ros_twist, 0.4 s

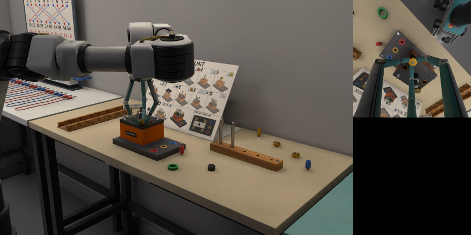R 357 -392 111, 0 0 -100, 26 97 0, 17, tips 0 -14 198, 15 9 199, -13 5 199. Base. Camera -829 -868 532, 91 27 -31, 28 -96 -1

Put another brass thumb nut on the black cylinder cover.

twist: {linear: {x: 0.001, y: -0.001, z: 0.002}, angular: {x: -0.01, y: -0.01, z: -0.43}}
gripper: {position: 0.018}
thumb: {thumb_x: 0.000, thumb_y: -0.050, thumb_z: 0.017}
index: {index_x: 0.060, index_y: 0.035, index_z: 0.025}
middle: {middle_x: -0.068, middle_y: 0.029, middle_z: 0.028}
cmd_vel: {linear: {x: 0.000, y: 0.000}, angular: {z: 0.000}}
